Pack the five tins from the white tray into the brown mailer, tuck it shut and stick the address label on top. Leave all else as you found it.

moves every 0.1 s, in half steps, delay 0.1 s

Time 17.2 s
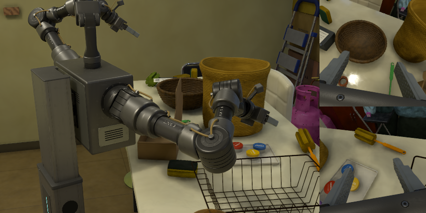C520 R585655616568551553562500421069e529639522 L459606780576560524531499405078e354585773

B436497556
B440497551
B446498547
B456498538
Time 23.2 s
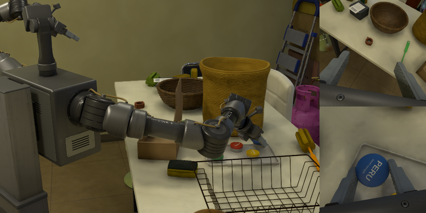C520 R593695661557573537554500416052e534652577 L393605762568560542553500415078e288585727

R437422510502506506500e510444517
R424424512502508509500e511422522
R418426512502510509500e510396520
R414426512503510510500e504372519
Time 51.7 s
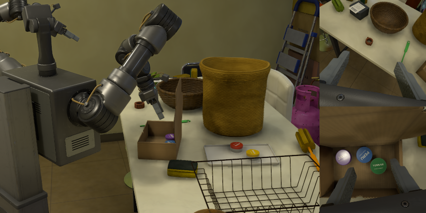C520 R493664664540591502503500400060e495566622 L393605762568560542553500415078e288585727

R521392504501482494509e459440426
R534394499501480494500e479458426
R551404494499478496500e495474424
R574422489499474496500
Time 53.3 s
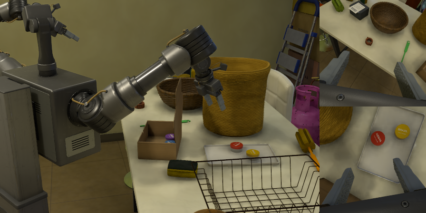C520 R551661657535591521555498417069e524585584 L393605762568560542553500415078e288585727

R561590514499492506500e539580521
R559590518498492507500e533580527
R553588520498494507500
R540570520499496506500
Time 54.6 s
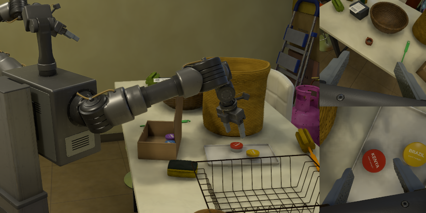C520 R569689663527594521561500421069e532606593 L393605762568560542553500415078e288585727

R506546505
R508550507
R506546505
R504538502
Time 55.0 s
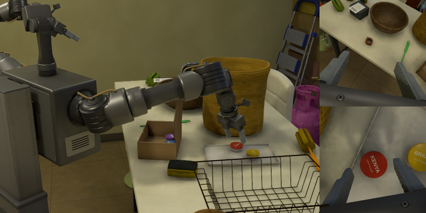C520 R570699664526594521561500421069e533612595 L393605762568560542553500415078e288585727

R502530503
R501524502
R501514502
hold
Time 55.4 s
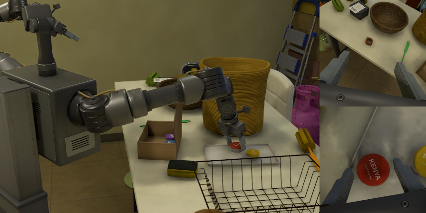C520 R570704664527594521561500421069e533615596 L393605762568560542553500415078e288585727

hold
R499498498500500500475
hold
hold
hold
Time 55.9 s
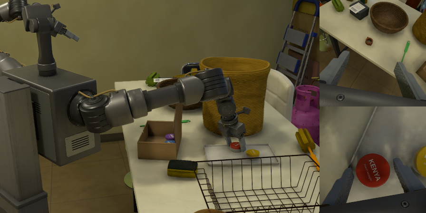C520 R570705664527594521561500421069e533615596 L393605762568560542553500415078e288585727

hold
hold
hold
hold
R500478500
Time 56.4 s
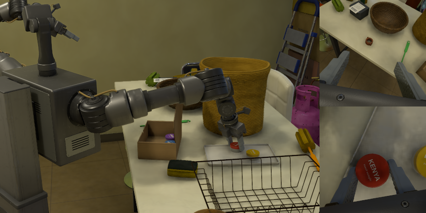C520 R570705664527594521561500421051e533615596 L393605762568560542553500415078e288585727

R500454500
R494432502e491456492
R484424502503500500500e491454484
R470412507510502500500e490450470
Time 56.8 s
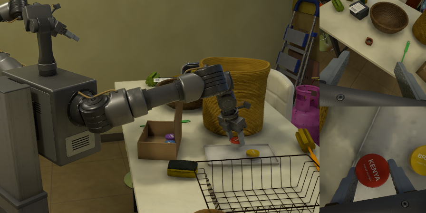C520 R570697664527594521561500421051e533610595 L393605762568560542553500415078e288585727

R457406510516502501500e490452457
R448400511518502501500e489452456
R444400512520502503500e487456457
R441402515518502504500
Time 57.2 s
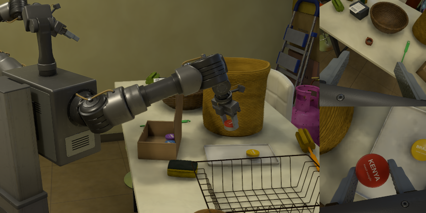C520 R562678666527592530560508421051e530600587 L393605762568560542553500415078e288585727

R439404516518502504500
R439404516518504504500
R438406514518504504500
R434408515518504504500
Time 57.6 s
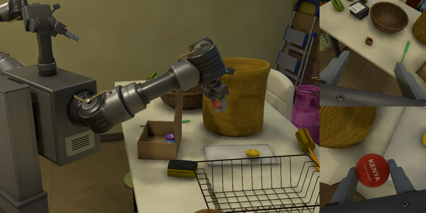C520 R550658669526587541558520421051e528592580 L393605762568560542553499415078e288585727

R429410516516506505500e475456487
R428414517515508506500e472452496
R423416521513508508500
R420424523512510509500
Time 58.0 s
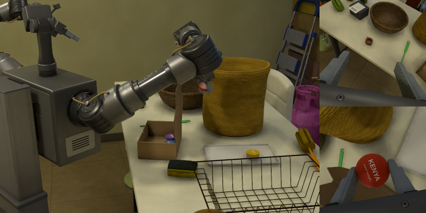C520 R536639672525583550554531422051e523584576 L393605762568560542553500415078e288585727

R414434525509514508500
R406454528504520509500
R401478532498524511500
R405512534491528512500e447446585
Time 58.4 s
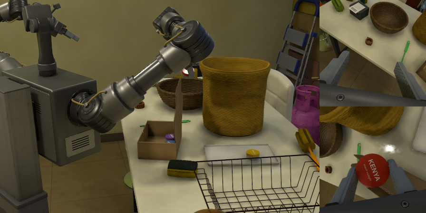C520 R518626677526581553544539419051e516574582 L393605762568560542553500415078e288585727

R415544534486532511500e434446595
R431572532482532509500e438464607
R446588528479530506500e449490614
R460600523476528505500e450502616
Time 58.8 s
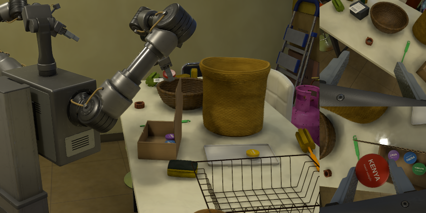C520 R500633684530587539522534409051e504564601 L393605762568560542553500415078e288585727

R469604521475528504500e451514615
R474606519477526503500e462534612
R476608518477524503500e472554609
R480606517478522501500e474564602
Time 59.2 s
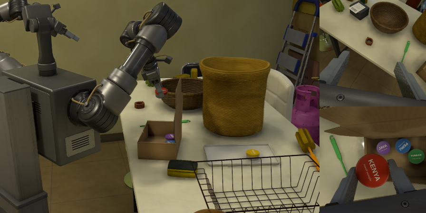C520 R493654688533593518503518402051e494567625 L393605762568560542553500415078e288585727

R485600516478522501500e473566593
R488582511483518500500e476556574
R490556507488512501500
R495526504
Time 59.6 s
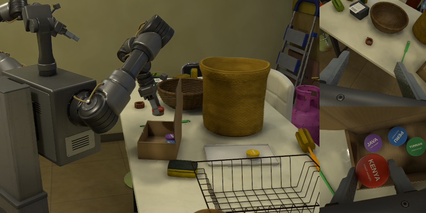C520 R489676692534594497486502401051e488582646 L393605763568560542553500415078e288585727

R497508500
R499500498500500500500
hold
hold
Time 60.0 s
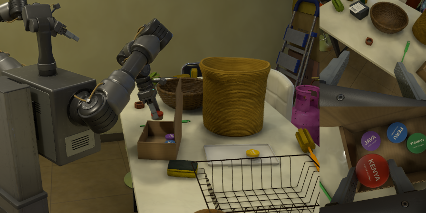C520 R489678692533594495485500401051e488583647 L393605762568560542553500415078e288585727

R500520500
R502544499
R502570499
R502582499
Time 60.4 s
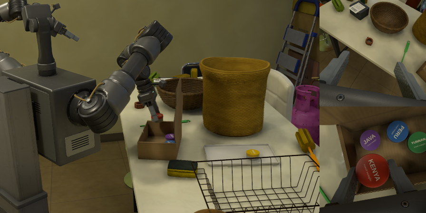C520 R489684692533594495485500401051e489588650 L393605762568560542553500415078e288585727

R500582500
R500574500
R498560501
R500544500e498530514
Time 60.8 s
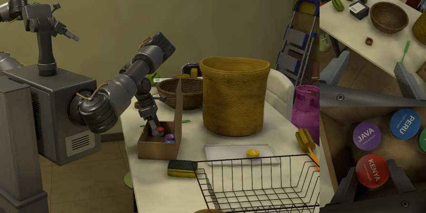C520 R489699692533594495485500401051e491597653 L393605762568560542553500415078e288585727

R500524500e498512507
R500510497500500500510
R499502498500500500507
hold
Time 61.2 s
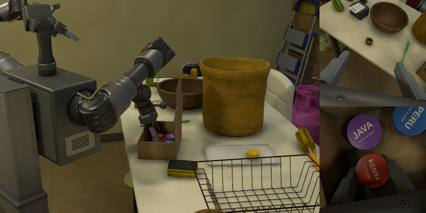C520 R489705692534594495485500401051e491601655 L393605762568560542553500415078e288585727

hold
hold
hold
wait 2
R502478499
